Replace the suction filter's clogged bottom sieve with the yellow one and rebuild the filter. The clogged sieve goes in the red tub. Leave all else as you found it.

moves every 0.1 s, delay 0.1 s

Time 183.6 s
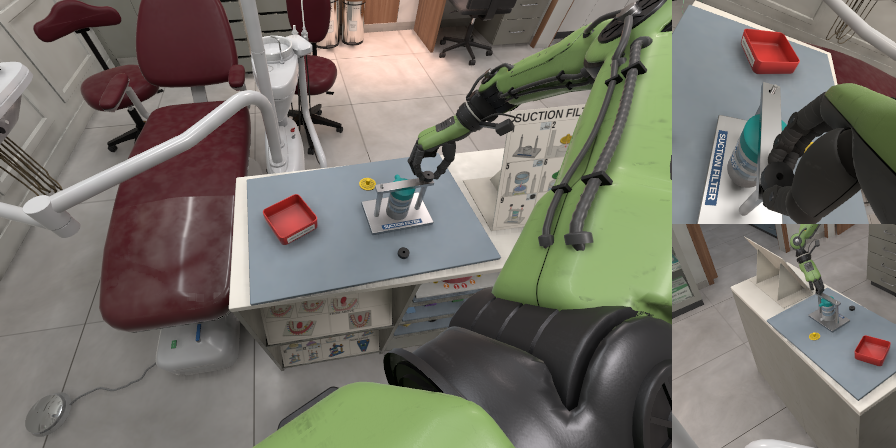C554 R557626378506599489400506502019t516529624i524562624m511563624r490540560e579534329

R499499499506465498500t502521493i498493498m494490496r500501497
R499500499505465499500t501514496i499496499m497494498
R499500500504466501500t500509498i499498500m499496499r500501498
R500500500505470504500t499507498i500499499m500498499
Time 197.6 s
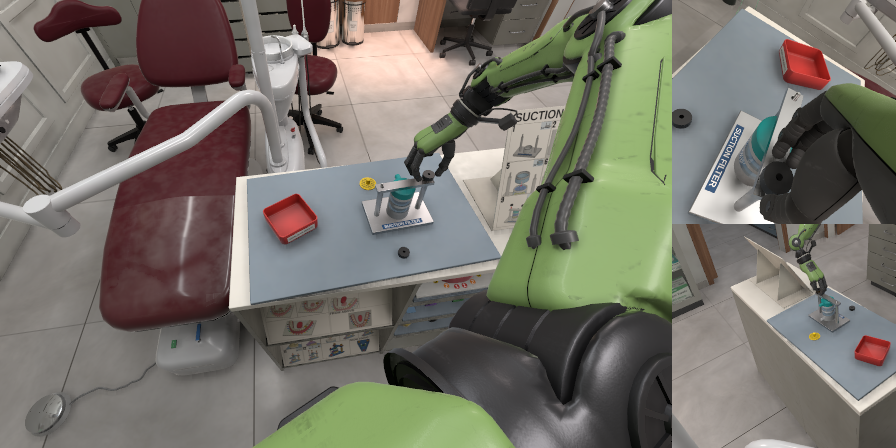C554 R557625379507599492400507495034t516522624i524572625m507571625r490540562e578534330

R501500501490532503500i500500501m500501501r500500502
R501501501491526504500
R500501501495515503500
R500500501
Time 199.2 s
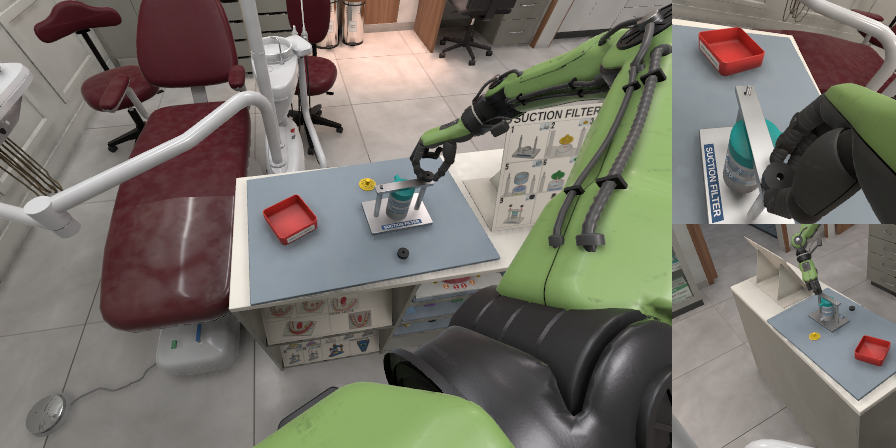C554 R558626379495597477409505540018t515529624i524563625m506562624r490540563e585536326

R497499499507480497500t504535485i497482494m499486494
R497499498509471497500t503529489i497486496m500490496r500500497
R497499498509466497500t502522492i498489497m501493498r500501497
R498499499507465497500t501516495i498493498m501495499
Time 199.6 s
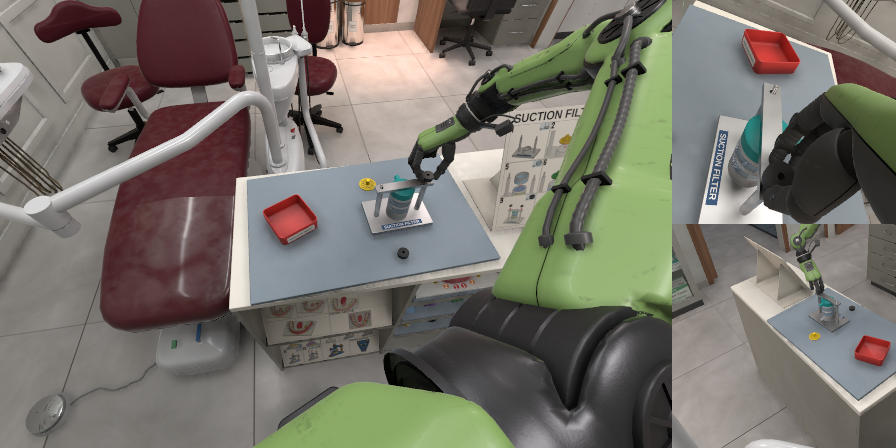C554 R558626378505599488401506509018t515529624i524563625m505562624r490540560e582534328

R499500499506465498500t500512497i499494499m500497499r500501498
R499500499505465499500t500508498i499496499m500498499r500501498
R500500500504466501500t500507498i499497499m500499499
R501500500505471504500t499505499m501500500r500501500
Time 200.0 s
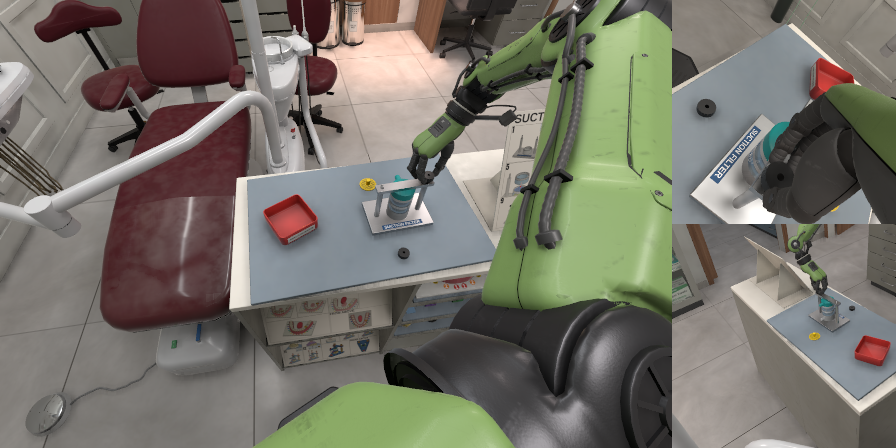C554 R558626378509600501410509458020t515528624i524564625m506563625r490542557e572534333

R501500500506477507500i499497499r500500501
R501500500504486505500t498508498i499494499m500498499
Rt499513497i499492498m500495498
Rt500512497r500501499
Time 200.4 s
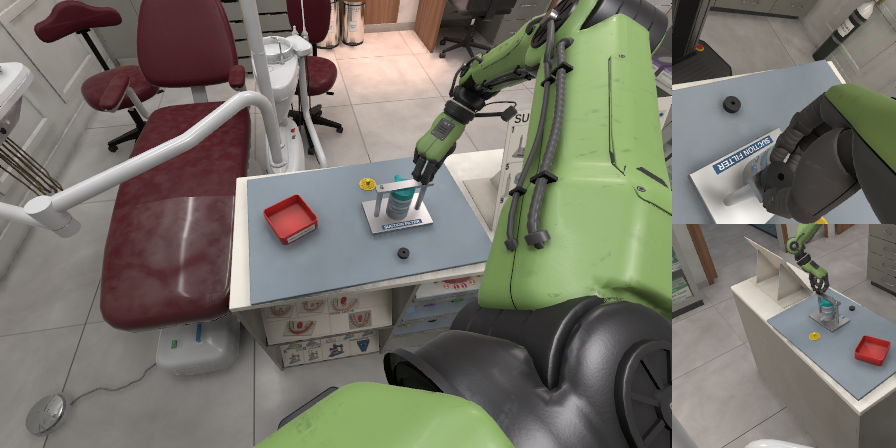C554 R558626378501600508425506434020t515529624i524564625m506564625r490542557e569536335

Rt500511497i499493498
Rt500508498i499496499m500497499
Rt500503500i499499500m500499500r500499500
R499501501500502499500t500499500i500501500m500501500r500499501
R499500501497513496500t500498500i500502500m500502500
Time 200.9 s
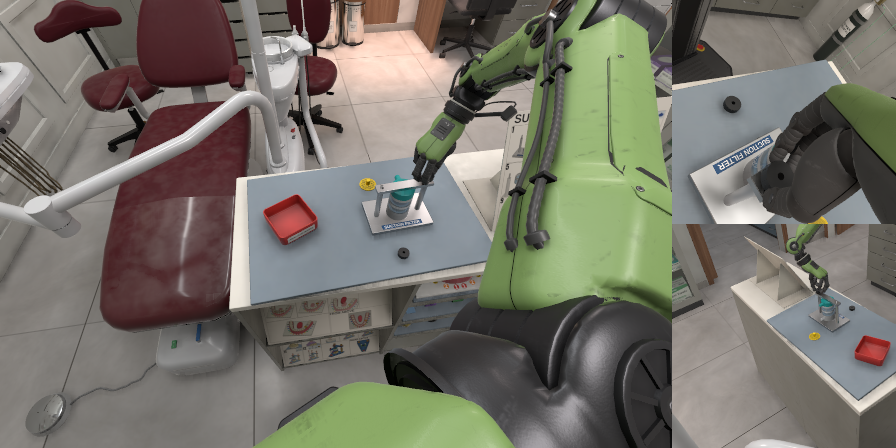C554 R558626378502600508424507436022t515528625i524565625m506564625r490542557e569536335

R498500502494526493500t500497500i500503500m500504500
R499500501494533495500t500496500i500504500m500504500
R500500501495535498500t500495500i500505500m500506500r500499504
R500499500495533501500r500499505
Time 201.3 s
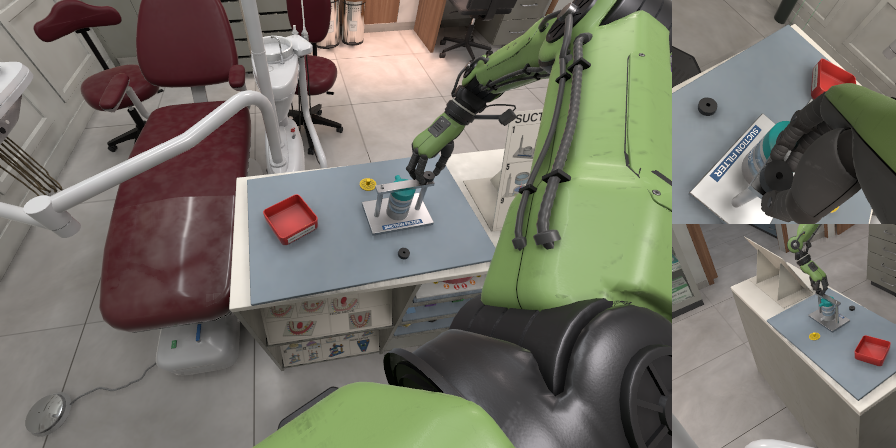C554 R558626379510599497404509475031t515524625i524570625m506569625r490542558e574534332

R500500500496527502500r500499506
R500501501498515501500r500499505
R499500501499505501500
Ri499500500r500500502
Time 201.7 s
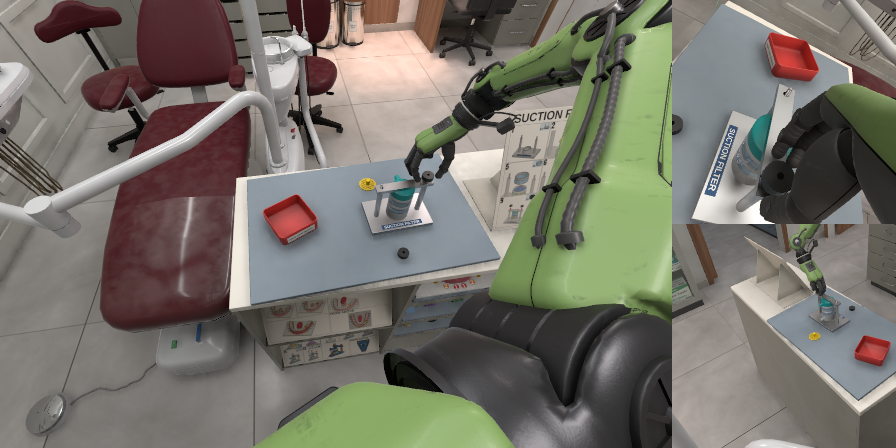C554 R557626379507599491400507500035t515522625i524572625m506572625r490540565e579534330

hold
Rt500505500i500496500m500496500
Rt500506500i500495500m500495500
R500500500500499500500i500495500m500495500
Rt500505500i500495500m500495500
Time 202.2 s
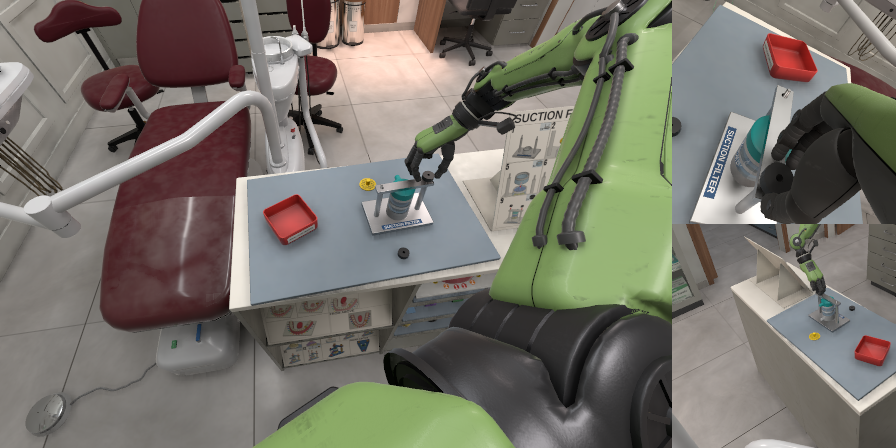C554 R557626379506599490400506500029t515525625i524569625m506569625r490540566e579534329

Rt501512497i499495499m500496499r500500499
R500500500500499500500t502527490i498489496m499489495r500500497
Rt503528489i498489496
R498500500500498500500t502526490i499487496m499489495r500500497
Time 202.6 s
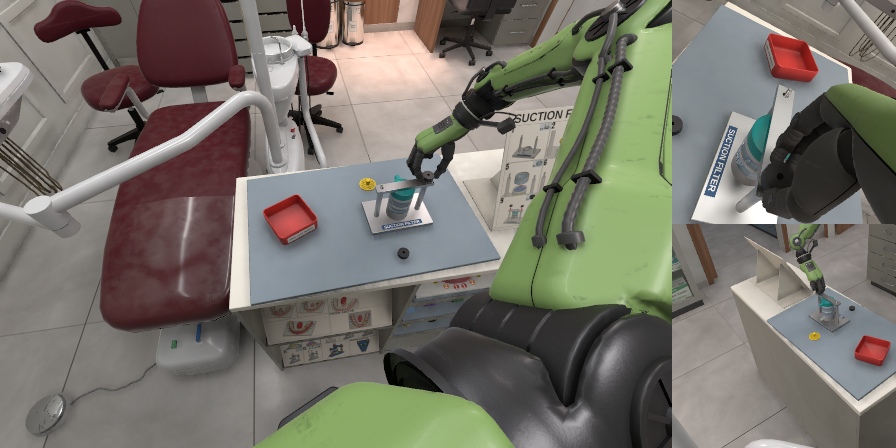C554 R558626379507599491400507499020t515529624i523565625m506564625r490540565e579534330

R498499500501496500500t502527490i498485496m500488496r500500497
R498499500502487499500
R498499499503478498500t502525491i498488496m500490496r500500497
R499500499504469499500t501521493i499491497m500493497
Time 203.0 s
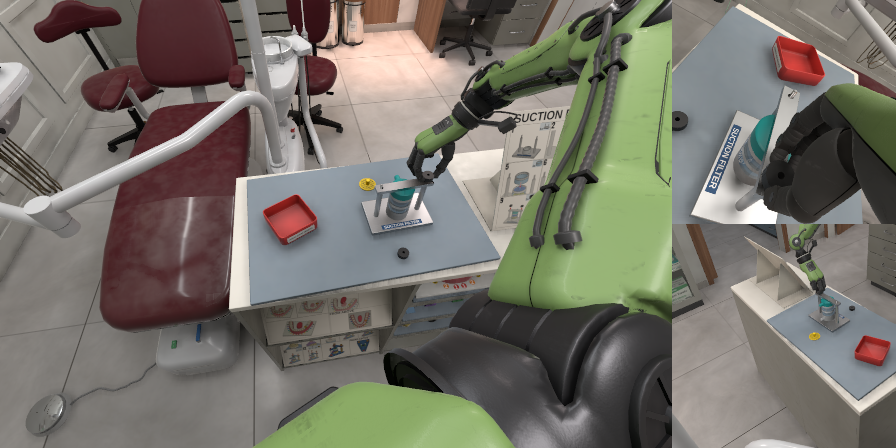C554 R557626378508599493401507490019t515530624i523564625m505563624r490540561e577534331

R499500499504465501500t501515495i499494498m501496498r500501497
R500500499506467504500t500511497i499496499m501497499
R501500499506473507500t500509498i499497499m501498499r500501498
R501500499504484505500i499495499r500501498
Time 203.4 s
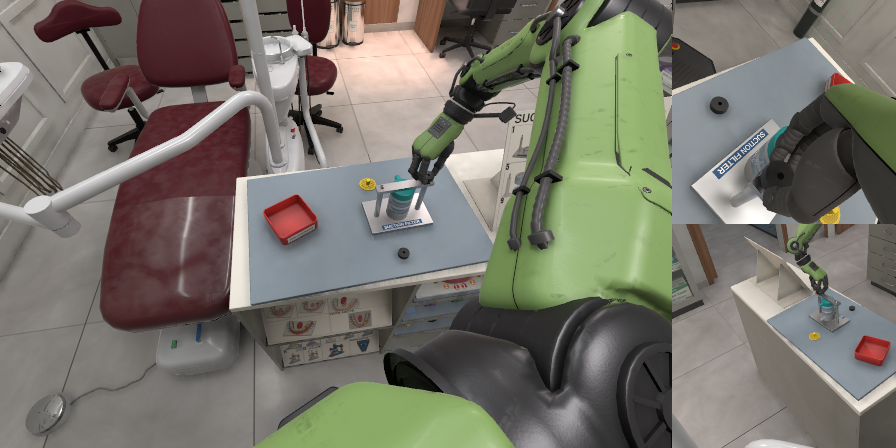C554 R558626378505600506419507442020t516529624i524565625m506564625r490541557e569535335

Rt500513496i499493498m500495498
Rt500515496r499501499
hold
Rt500511497i499495498m500496498r500501500
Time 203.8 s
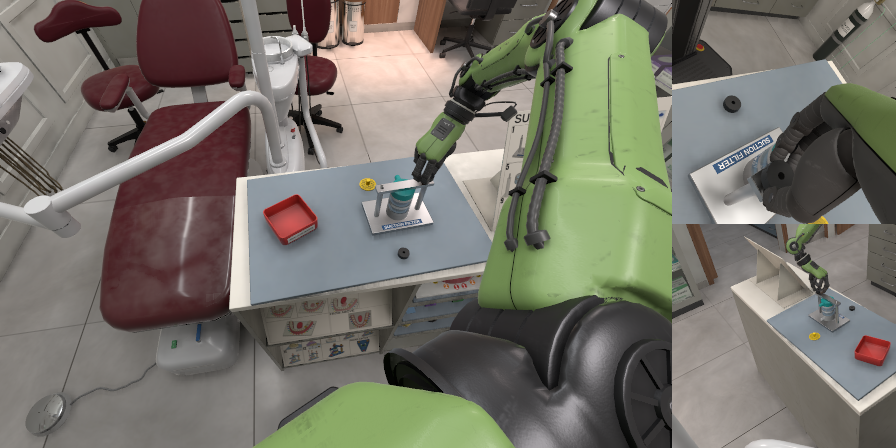C554 R558626378501600508424506435020t516529624i524565625m506564625r489543556e569536335

Rt500504499i500498499m500498499r501500500
R499500501500502499500t500499500i500501500m500501500
R498500501497511496500t500498500i500502500m500502500
R498499501494522493500t500497500i500503500m500504500
R499499501494529495500t500496500i500504500m500505500
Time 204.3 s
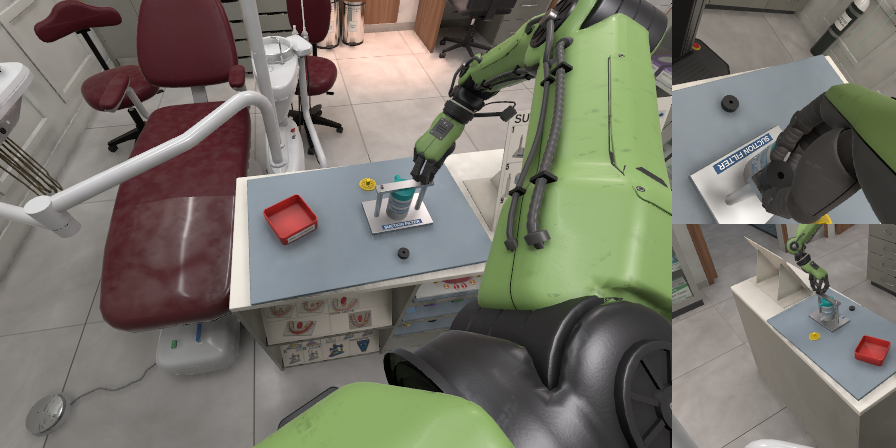C554 R558626378506600505417508444024t516527624i524567625m506566625r490543556e569535335

R499500501496532498500t500495500i500504501m500505501r500498505
R500500500496533500500m500503500r500497506
R501500501495534502500i500502500r500498508
R501500502493535503500m500501500
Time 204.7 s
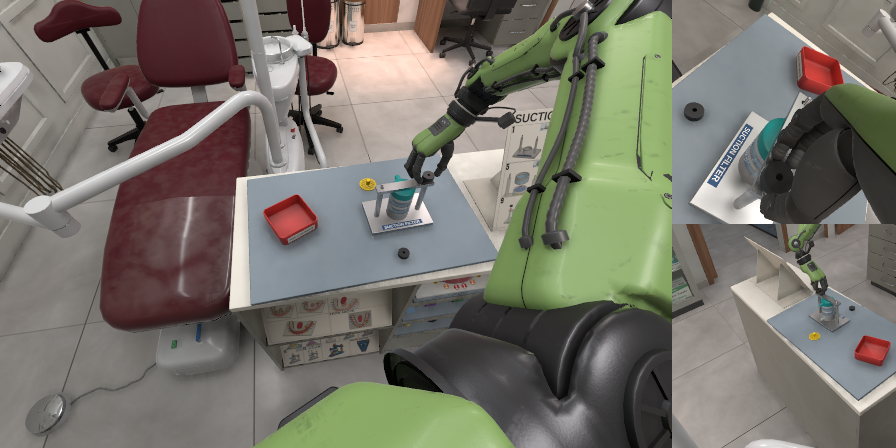C554 R557626378510599494402509482033t515523624i524571626m506571625r491541560e575534332

R501500502491534504500r500500504
R501500502490531504500
R501500502491526504500
R500501501495515502500
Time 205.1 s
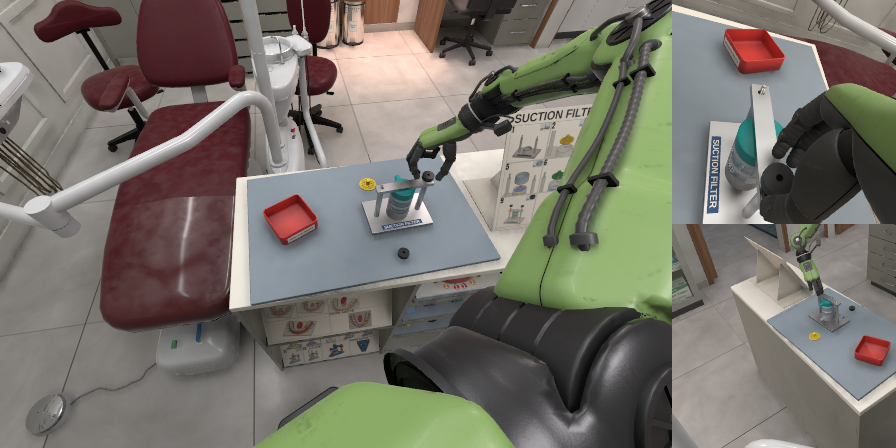C554 R557626379497598478407505536035t515522624i524572625m506572625r491540565e585536326

hold
hold
Rt500504500i500497500m500496500
Rt500505500i500496500m500495500
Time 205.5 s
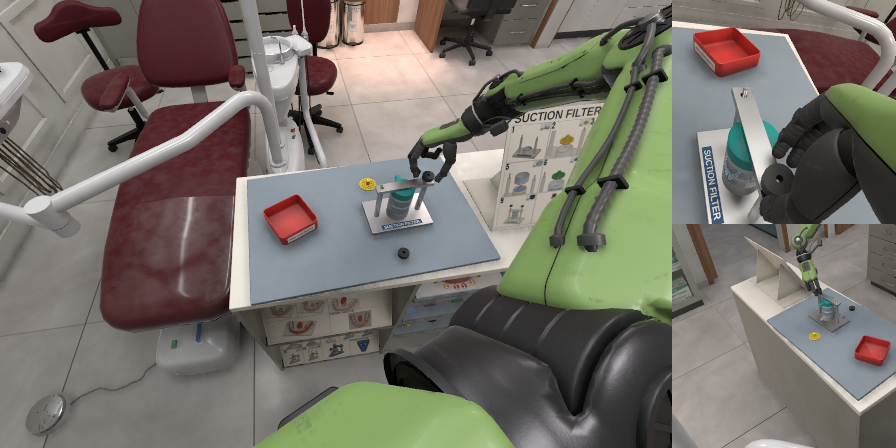C554 R557626379494597476410505544035t515522624i524572625m506572625r491540566e586536325

R500500500500499500500i500496500m500495500
Rt499500500i500496500m500495500
R499499500500499500500i500496500
R499500500501498500500t500506499i499499500m500498499
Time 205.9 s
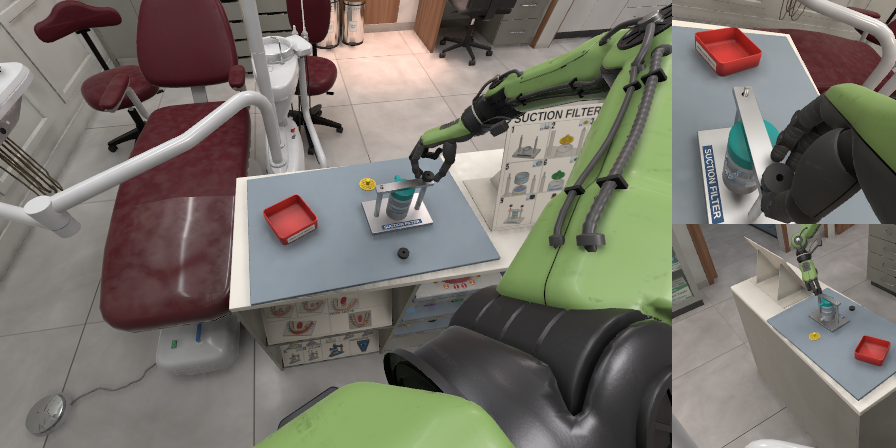C554 R557626379494597476410505543027t515525625i524567625m506566625r491540566e586536325

R500500500501498500500t502523493i498492497m499491496r500501498
R500500500501497500500t504539484i498484494m499484492r500500497
R499499499504488498500t506544478i498481493m499482491
R497499499507479497500t505539482i498483494m499484492r500500497
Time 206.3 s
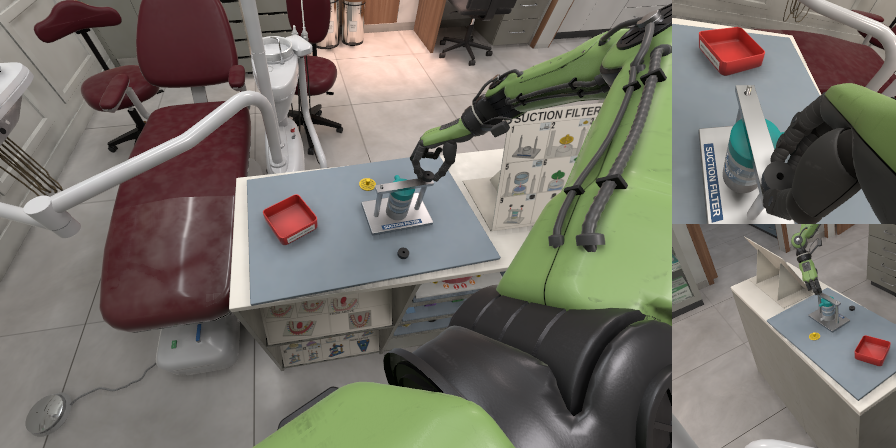C554 R558626379496597478408505539018t515529624i524563624m506562624r491540563e584535326

R496499498509472497500t504536483r500500497
R497499497509467497500t503532487i498486496m500487495
R498499498507465497500t502526490i498489497m501491496r500500497
R498499498505465498500t502519494i499493498m501494498
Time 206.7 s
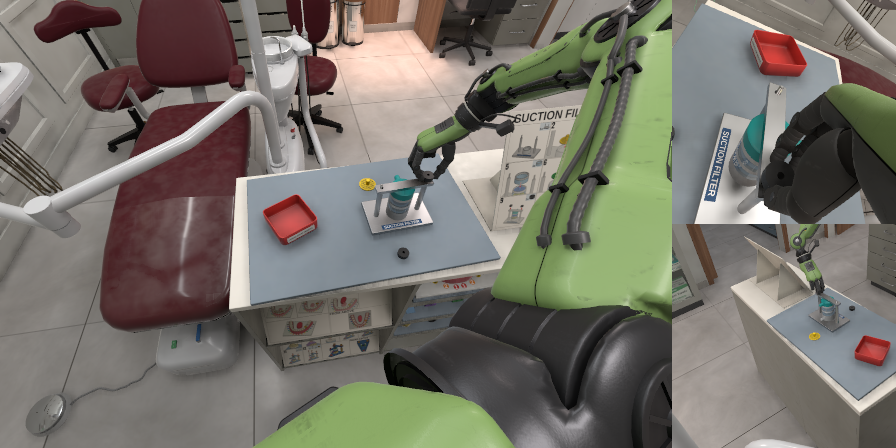C554 R558626379506599490400506503018t515530624i524563624m505561624r491540560e580534329

R499500498504465499500t501514496i499495499m500495498r500501497
R500500499504466501500t501510498i499497500m500497499
R500500499505471504500t501507498i499499500m500498499
R501501499506477507500t501506499i499498499r499501499
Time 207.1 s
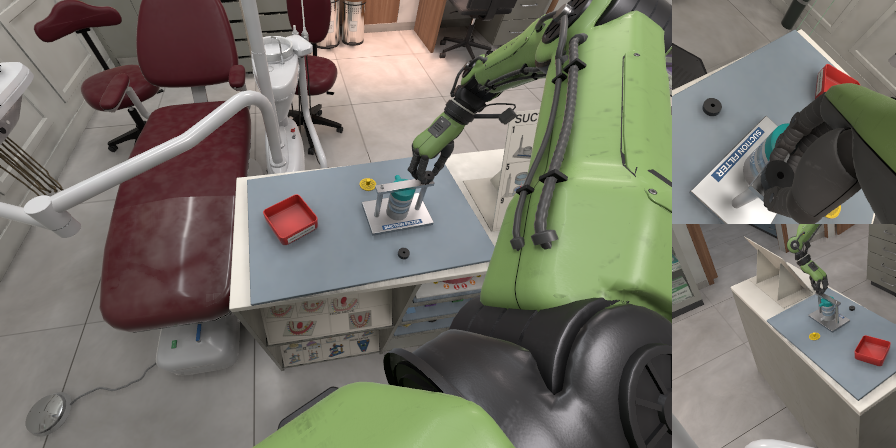C554 R558626378508600503415508448020t515529624i524564625m506563625r490541557e569535335

R501501500504486505500r499502499
Rt500508498i500496499m500496498
Rt500514496i499493498m499493497r500501500
Rt501519494i499490497m499491496
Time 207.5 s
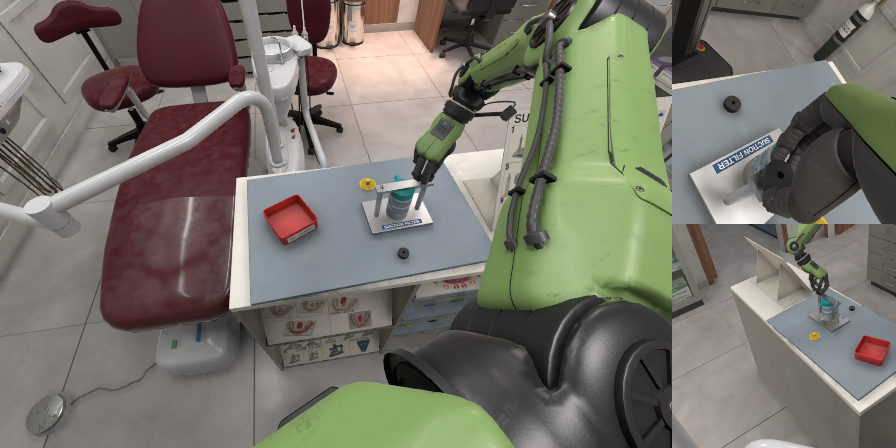C554 R557626378501600509425506434020t516529624i523565625m506563625r490543556e569536335

R500500500t501520493m499491496
R500496500t501521493i499489497m500490496e501497500
R500491500e501492500
R500489500e500490500
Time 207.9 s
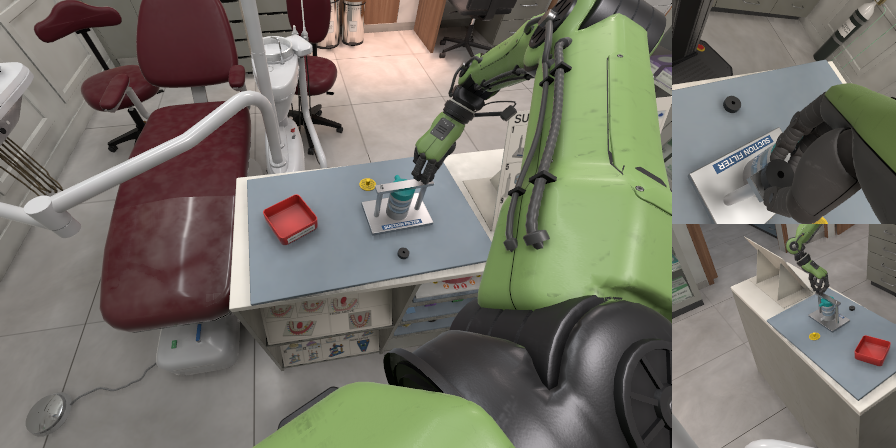C554 R558626378501600508425506435018t515530624i524565625m506562624r490543556e569535335

Rt501518494i498490497m500491496e500493500
Rt501516496i498491498m500492497
R500500500t501515496i498492498m500493497
Rt501514496r500500499
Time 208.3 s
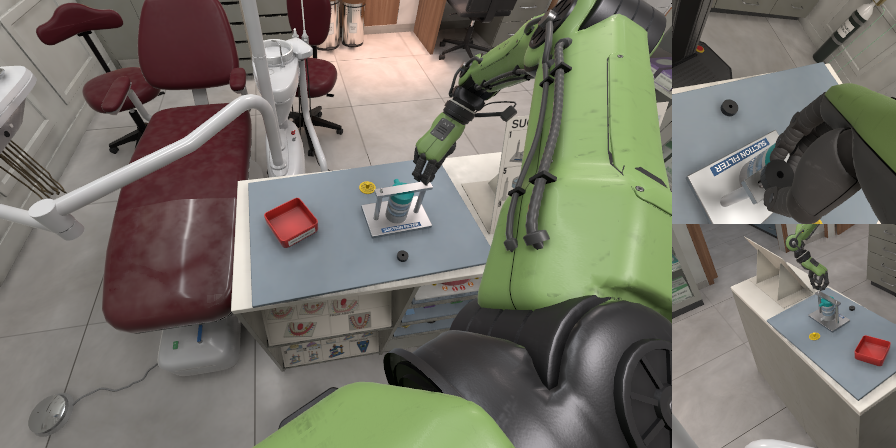C554 R558626378501600508425507435019t515529624i523564625m507562624r490543556e569536335

Rt501512497i499495498m499495498
Rt501510498i500496499m499496499
R499496500t501509498i500495499e500496500
R500489500e500489500
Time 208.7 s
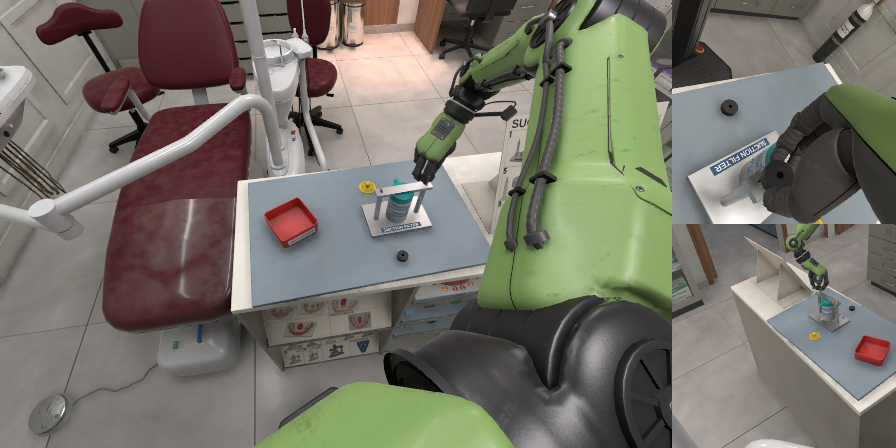C554 R558626378501600508425506435020t515529624i523565625m506562625r490543555e569536335

R500482500t500507498i499496499m500496498e500482500
R500481499t500505499i499497499m500497499r500500501e500481500
R499486499t500504499i499498499m501498499e500485500
Ri500497499r500499502
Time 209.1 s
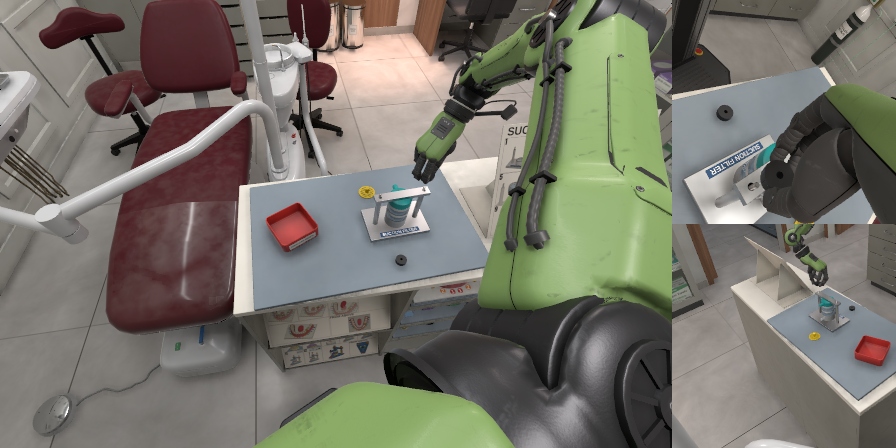C554 R558626379501600509425507435020t515528624i523565625m506562625r490543556e569535335

R500499500t500506499m500497499
Rt500509498i499495499m500496498
Rt500511497i499494499m499495498r500501499
Rm500495498
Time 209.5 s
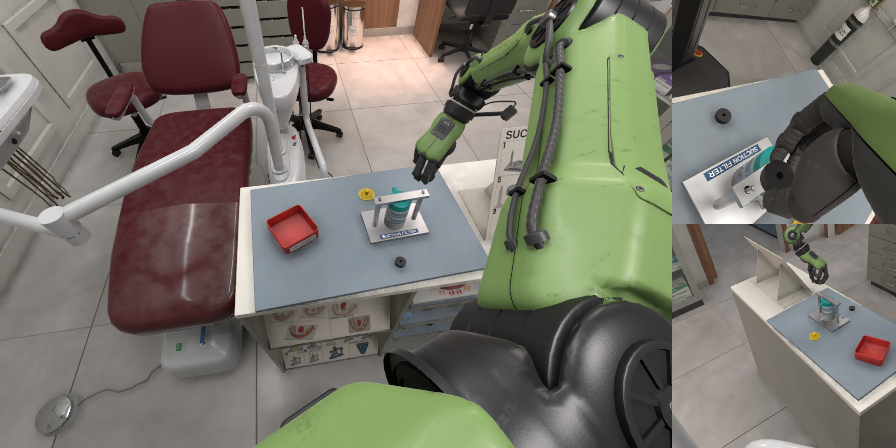C554 R558626378501600508425506435020t515528625i524565625m506563625r490542557e569536335

R501500500500501500500
R505504500501506499500t501509498
R509508500501511499500t501508498i499495498
R512511499501515499500t501507499i499496499m500496499
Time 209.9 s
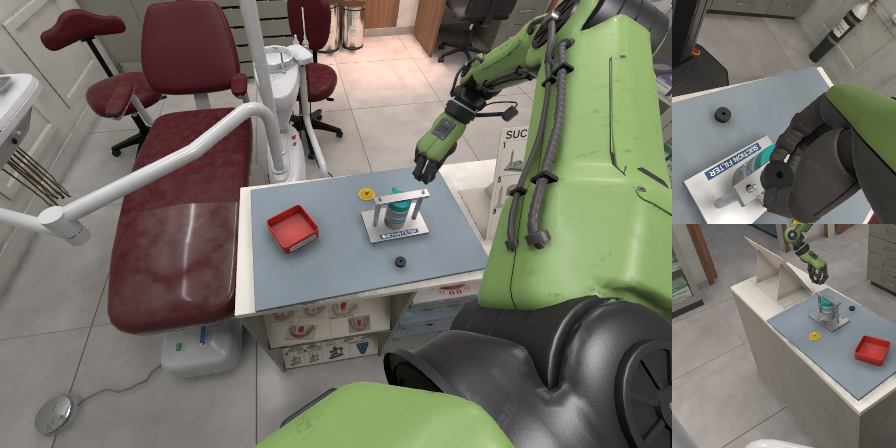C554 R559626379502600509422507438020t515529624i524564625m507562625r490543556e570536335

R513512499501517498500m500497499
R513512498500518498500
R513512498500518499500r500499501
R513513498501518499500t500506498i500497499m500498499
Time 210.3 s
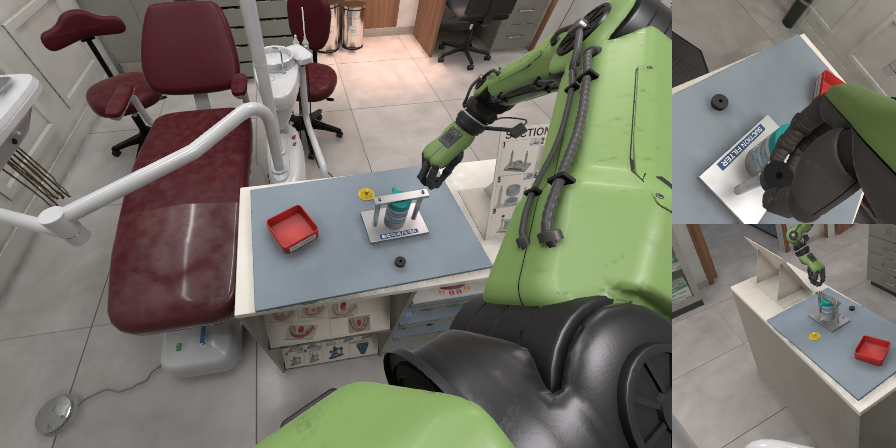C554 R565632378507599508408509462020t515528625i523564625m507562625r490543556e579538331

R512513498500518499500t500504499i500498499r500499502
R511512497500518500500t500503499r500499503
R511512497500518500500t500504499i499497499r500499503
R511512497500518500500t500509498i499495499m500496499r500500501
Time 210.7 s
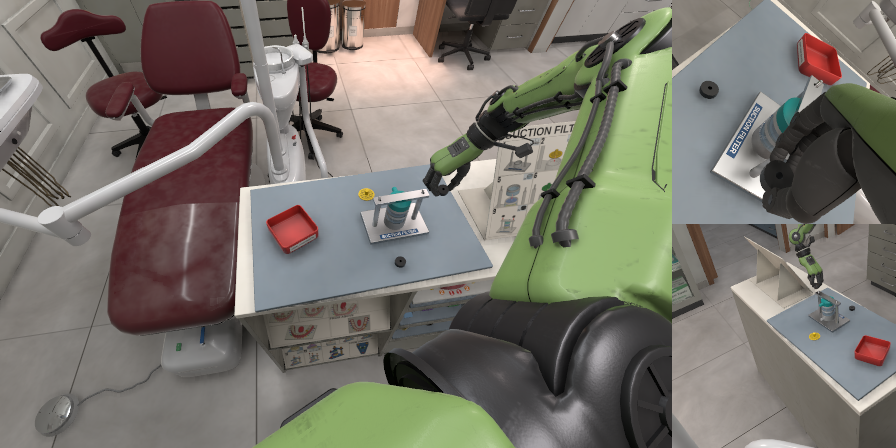C554 R570637377509599506402510485021t515528625i524565625m507562625r490542558e584540327

R510512497499518501500t501513497i499494499m499495499r500501499
R509512496499518501500t501515496i499493498m499494498r500501498
R509512496499518501500t501513497r500501497
R508512496499518501500t501509498i500495499m500496498
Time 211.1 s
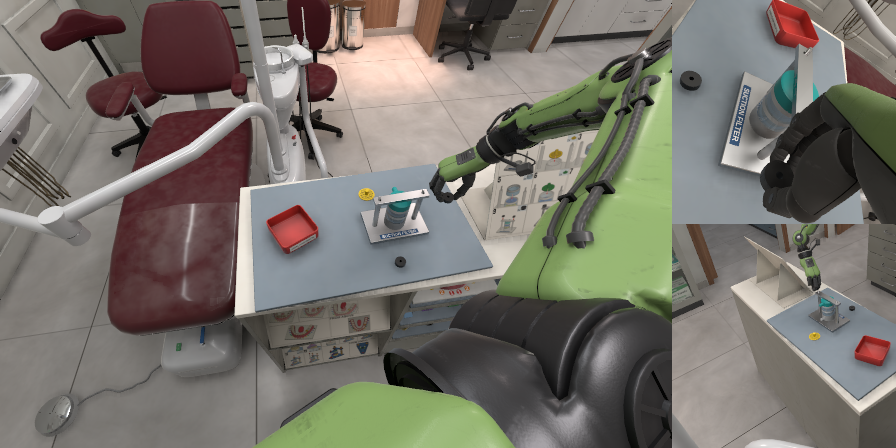C554 R574643375509600502401509513019t515529624i523564625m506562625r490542559e590543323

R508512496499518502500t500507498i500496499m500497499
R508512496499518502500t500506499i500497499m500498499
R507512495499518502500t500504499i499497499r500499501
R506511495499518503500t500504499i499498499m500499499r500499503
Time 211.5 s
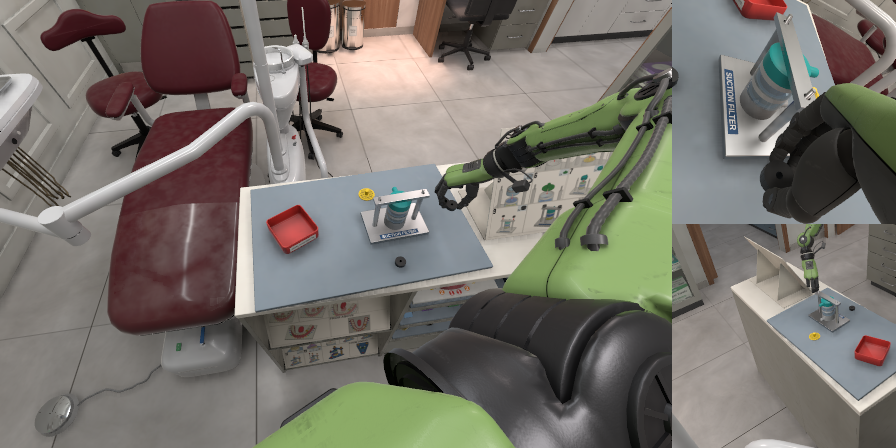C554 R578648373506600497408507539020t515528625i524564625m506562625r490543556e596547318

R506511495499518503500
R506511495499518503500t501506498i500497499m500498499
R505511495499517503500t501510498i499495499m500495499
R504510495499515503500t501515496i499492498m500493498r500500499
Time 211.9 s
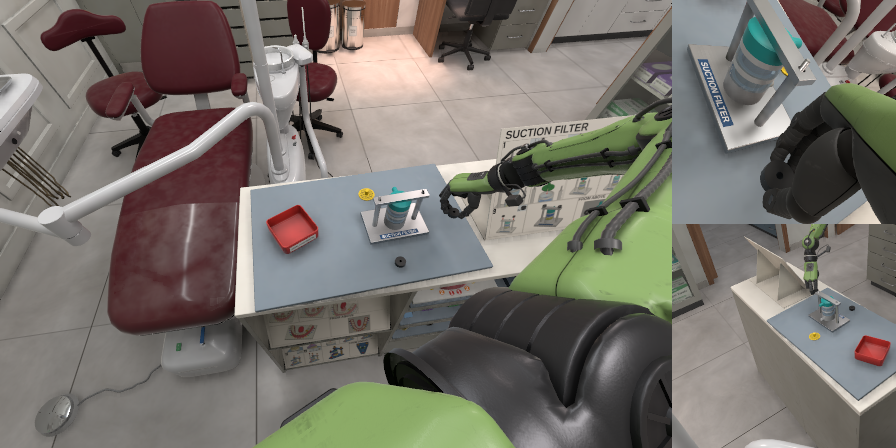C554 R581653371501600494422504563021t515528624i523565625m506563625r490542559e601551313

R503507496499512502500t502519494i499489497m500491496r500501498
R501504497499507501500t501517495i499490497m500492496
R500501499t501514496i499493498m500494497r500501498
Rt501512497i499494498m500495498
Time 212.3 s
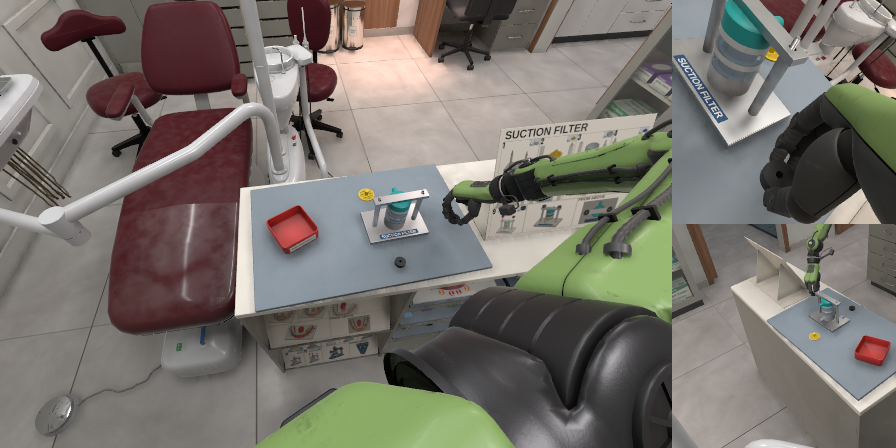C554 R582657369496600493435503576018t515529624i524564625m506561624r490543558e604554309

Rt501510498i499495499m500496499
R500501500t500509498r500500499
R500506500t500508498m500496499e500506500
R500513500t500507499i499496499m500497499e500514500
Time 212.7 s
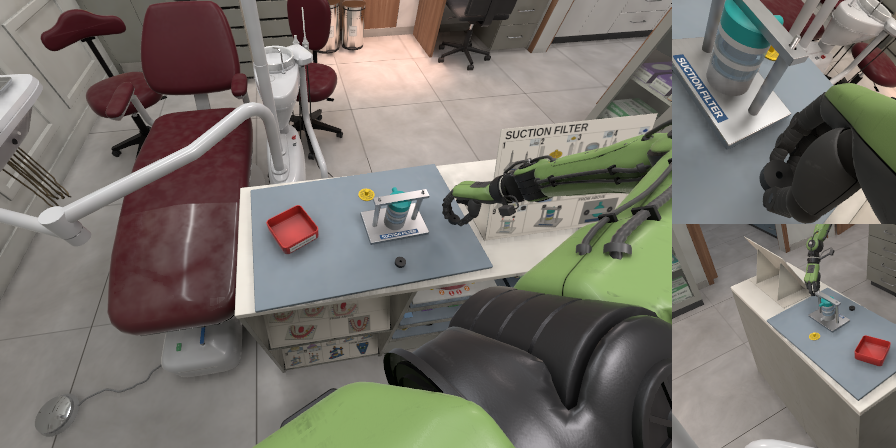C554 R582657369496600493435503576020t515529624i524564625m506562625r490543556e604555309

R500521500t500505499i499497499m500498499r500500501e500519500
R500524501t500504499i500498499r500499502e500522500
R500522501t500504499m500499499r500499503e500522500
R499516501t500503499i500499500m500499500r500499504e499518501
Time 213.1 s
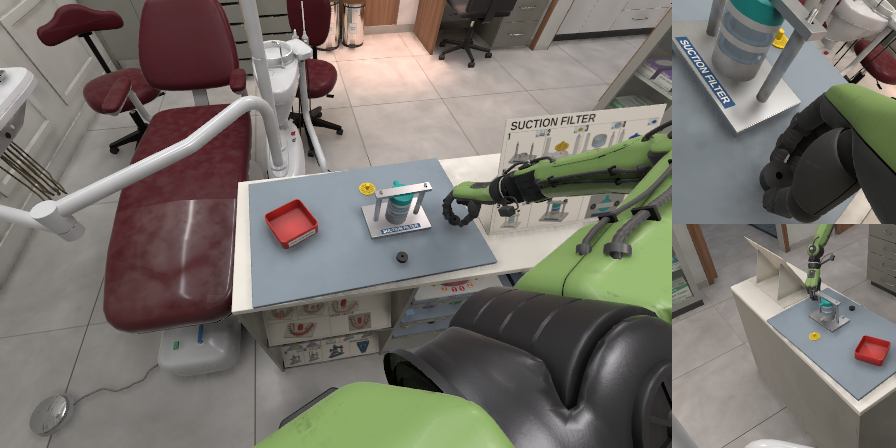C554 R582657369496600493435503576020t515528625i523564625m506562625r490543557e604554309

R499507501t501505499i499497500m500498500r500499503e500508501
Rt501510498i499495499m500496499r500500501
Rt501512497r500501498
Rt501510498
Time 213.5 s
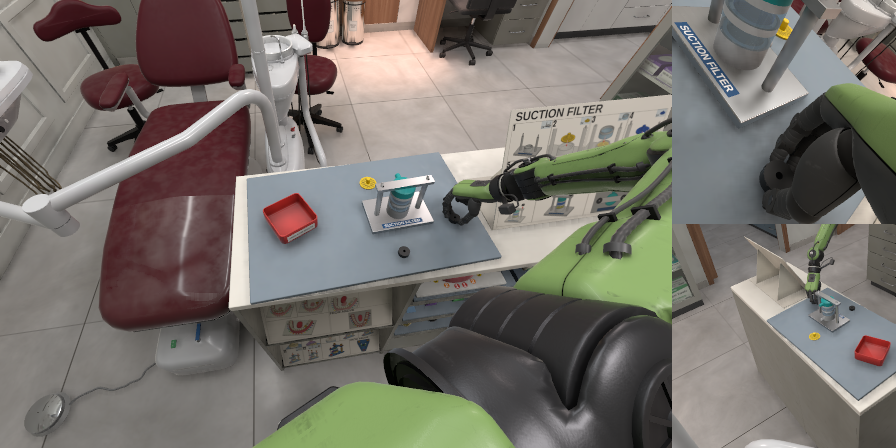C554 R582657370496600493435503576020t515528625i523564625m507561625r490542560e604554310

R500501499t501507498i500497499m500498499r500501497
Rt500505499i500498499m500499499r500500499
Rt500502500i500499500m500499500r500500501
Rt500499500i499500500m500500501
Rt500498500i500502500m500502500
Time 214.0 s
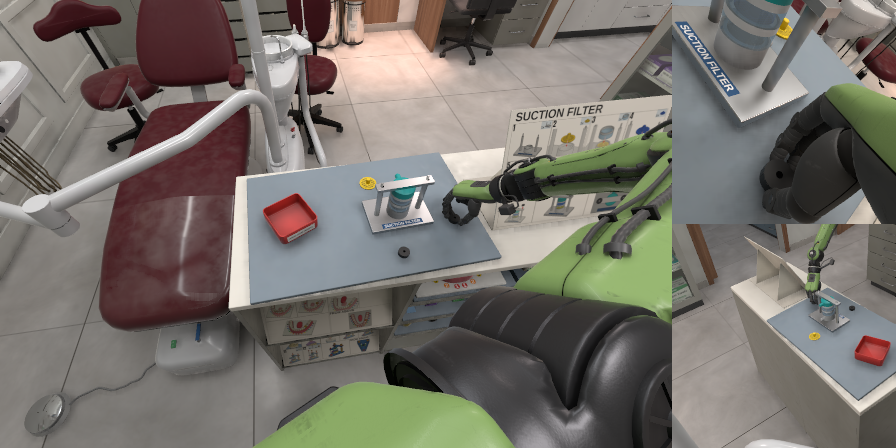C554 R582657370496600493435503576022t515527625i523565625m507562625r490543559e604554309

Rt500497500i500503500m500504500
Rt500496500i500505500m500505500
Rt500493500i500510500m500513501r500499503
Ri500511500m500514501r500498504
Ri500510500m500514501r500499505
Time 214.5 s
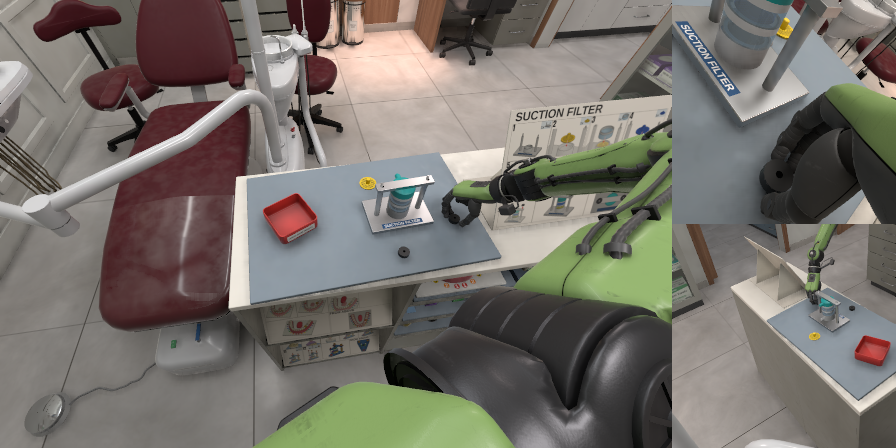C554 R582657370496600493435503576034t515521625i523571625m506568624r490542560e604554309

Ri500507500m500511501r500499504
Rm500509502
Ri501502500r500499502
Ri500498501
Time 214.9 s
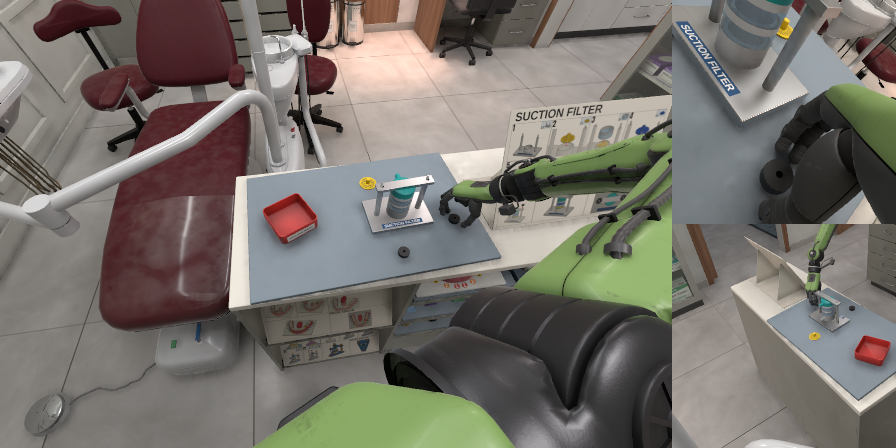C554 R582657370496600493435503576044t515519625i524580625m506576624r490540565e604554309

Rt500501500i500495501m500505503
Ri500495500
Ri500495500
R500498499m500505503e500497500
R500492499m500504503e500491500
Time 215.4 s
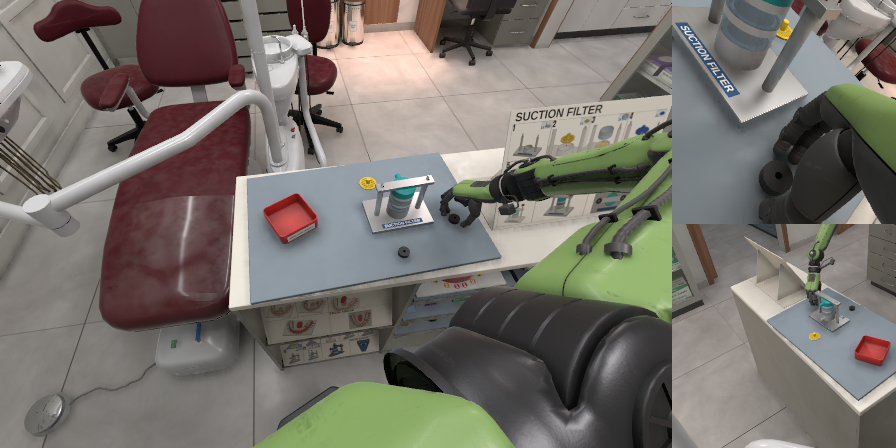C554 R582657370496600493435502576041t515519625i524575625m506576625r490540566e604554310

R500484500e500483501
R500477500i500501500m500496499e499479501
R500472499m500495498e499476502
R499472498e499477502
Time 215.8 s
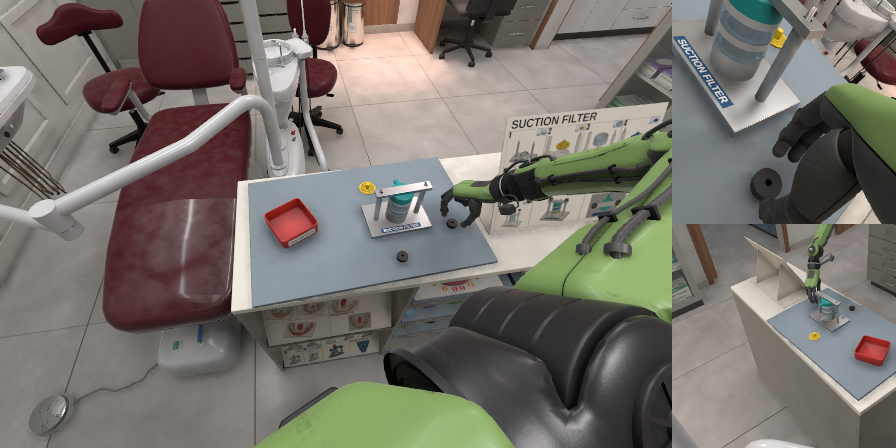C554 R582657370496600493435503576042t515519625i524574626m506578627r490540566e604552309

R499474498m500498499e499477501
R500476498e500478500
R500476498e500478500
R500474498e500478500
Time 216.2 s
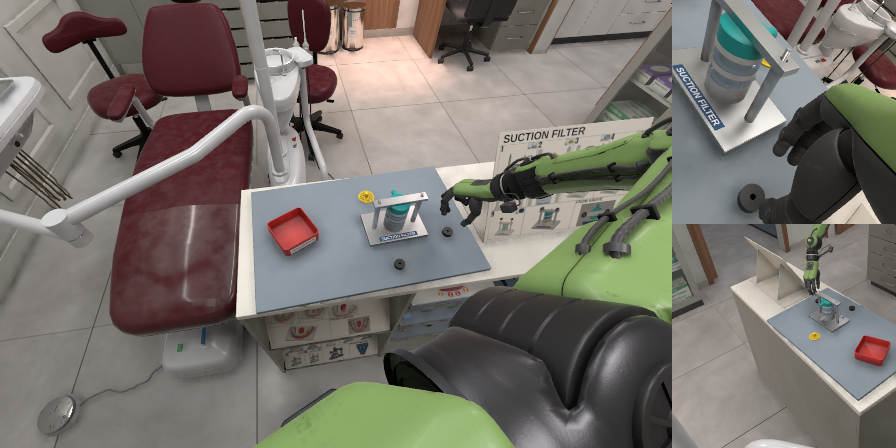C554 R582656370495600492434503575040t515519625i524575626m506575626r490540566e603552309

R500474498e500478501
R500475498e500478500
R499478498e500479500
R499482497e501480498
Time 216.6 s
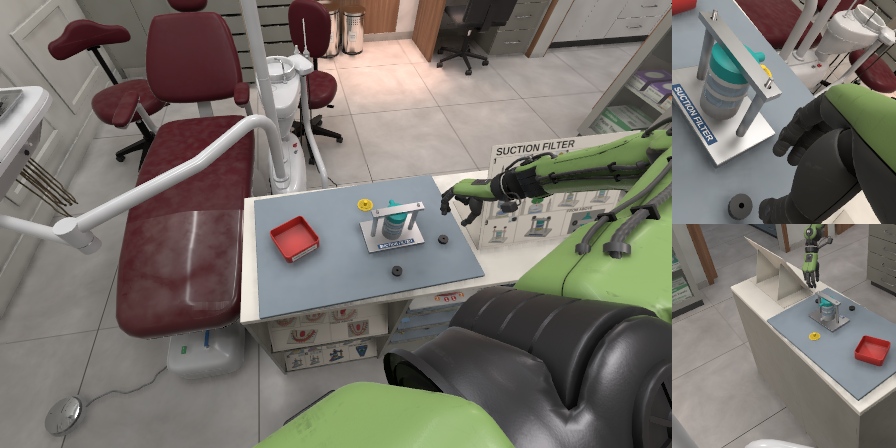C554 R582656370495600492434503575040t515519625i524575626m506575626r490540566e603553310

R500489498e501487499
hold
hold
hold
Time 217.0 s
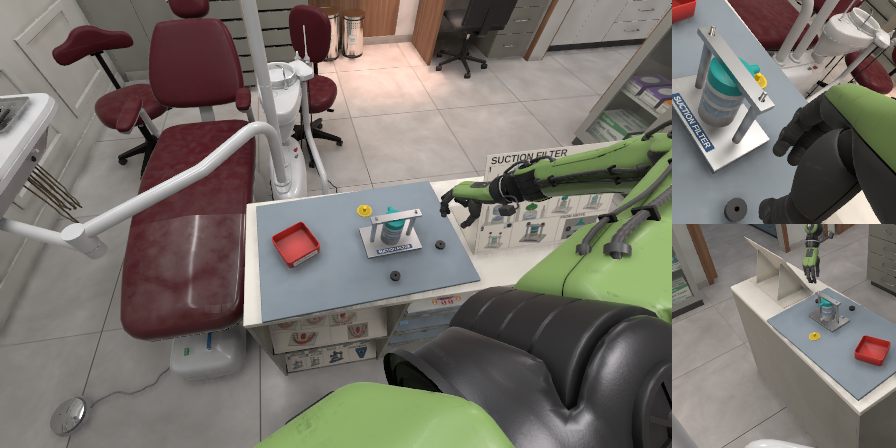C554 R582657369496600493435503576040t515519625i524575626m506575626r490540566e604554309

hold
hold
Rt500499500i500501500m500499500
Rt500493501i499508501m499492497
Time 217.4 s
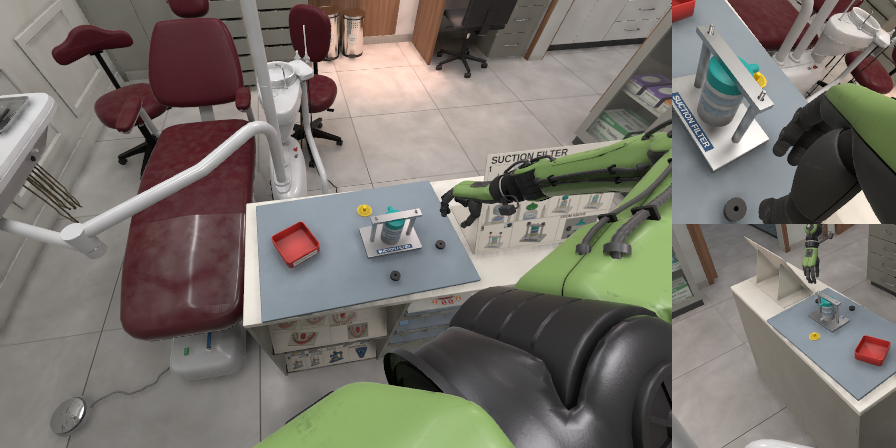C554 R582657369496600493435503576040t515519625i524575626m506575626r490540566e604554309

Rt500482501i496519501m499475479
Rt500474499i493526499m499472463
Rt500476497i494522497m500480458
Rt500484497i497512497m501493474
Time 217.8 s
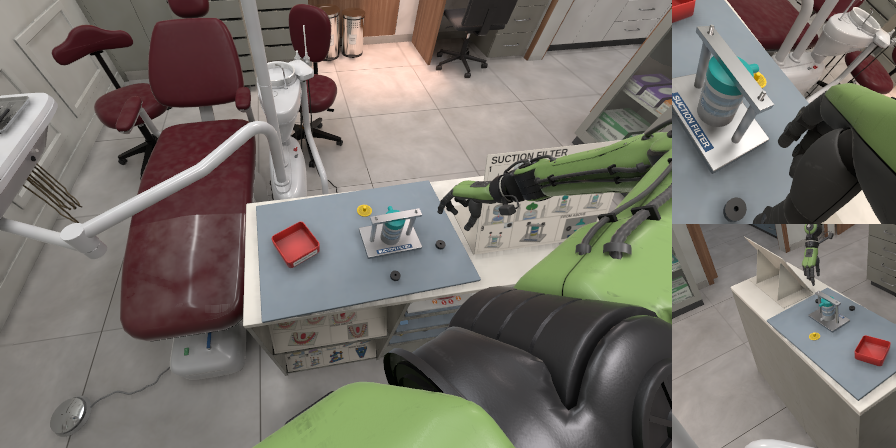C554 R582657369496600493435503576059t515499625i519598626m505547597r490540566e604554309

Ri497504498m501498489
Rm501499494
Rm500500495
Ri500503499
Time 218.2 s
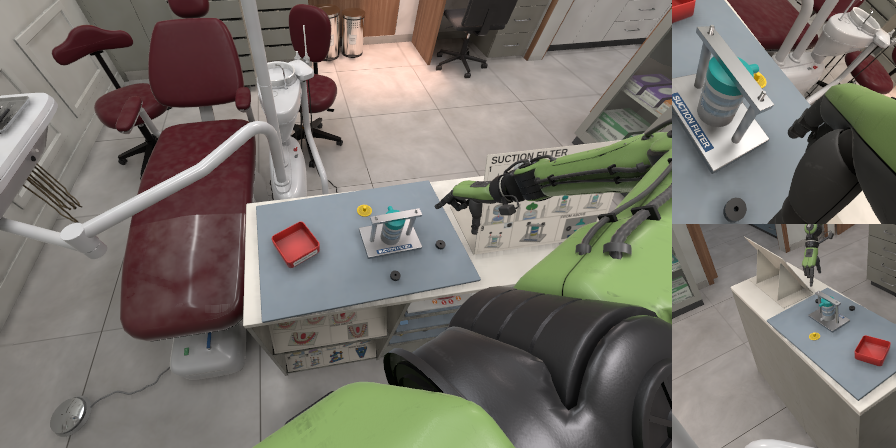C554 R582657370496600493435503576071t515487623i515603625m506543578r490540566e604554309

R498499500t500510502i500497501
R488498504499504500500t500516501i500489500
R476495509499508499500t500516498
R467493512499511499500t500512494i500491496
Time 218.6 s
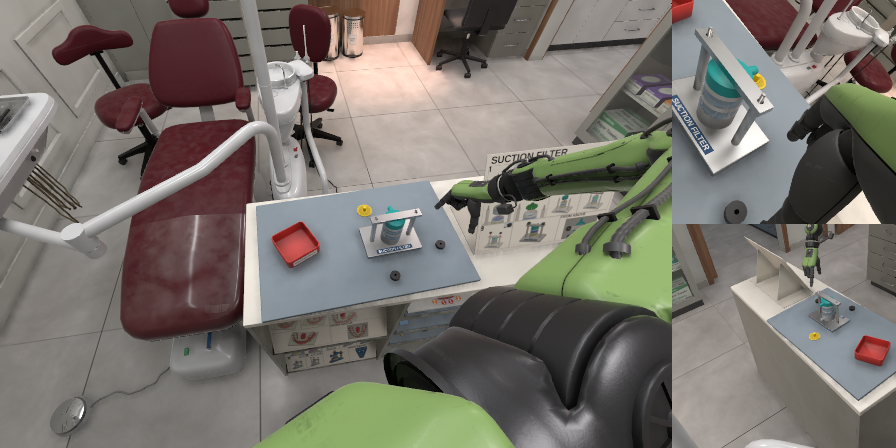C554 R578656371496600492438504578055t515499624i515594626m506544574r490540566e602552312

R461491512499514499500t500511487i500490486
R459490509500515500500t501510485i501488483
R459489505501514500500t501512488i501490486
R461488502502514501500t500505494i501491494
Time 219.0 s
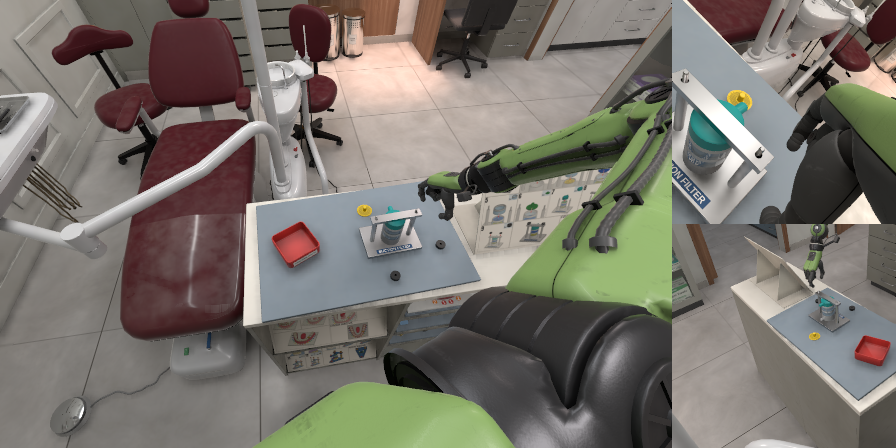C554 R562652375495600492456505589032t516514610i516579611m506544574r490540566e594544320

R462487500502514502500t500503498i500497499
R466488498502513503500t500503499i500498499
R473490497502510502500t501512497i501491497m500500498r500500498
R485494498502505501500t500502500i500498500m501500500r501500500
